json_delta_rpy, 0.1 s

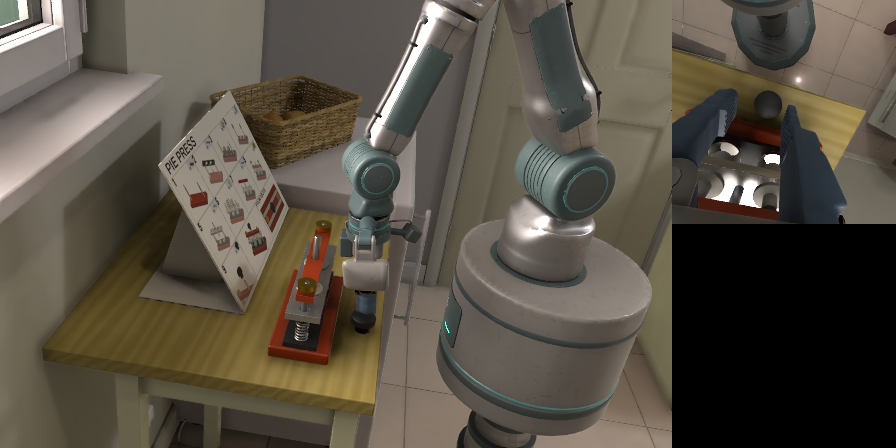R 330 151 72, -11 -1 -99, -1 100 -1, 56. Base. Camera 348 1070 710, 5 -88 -47, -99 -11 11

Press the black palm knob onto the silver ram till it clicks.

{"arm": {"position": {"x": -0.3, "y": 0.3, "z": -0.9}}}
